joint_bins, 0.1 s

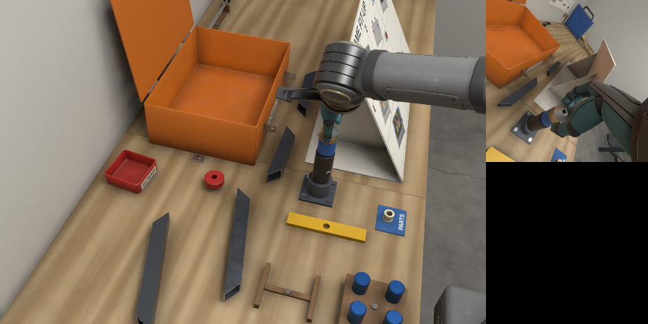R joints 17 7 -4 102 -39 64 87, 411 -239 1024, -1 0 -100, -5 -100 0, 41, tips 13 14 104, 20 67 105, 5 68 105. Torso joints 507. Base. Camera 388 436 1608, 17 -68 -71, -96 -27 3

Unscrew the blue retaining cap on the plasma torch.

128 129 128 130 127 125 130 96 127 114 130 129 134 129 128 133 130 128 128 128 128
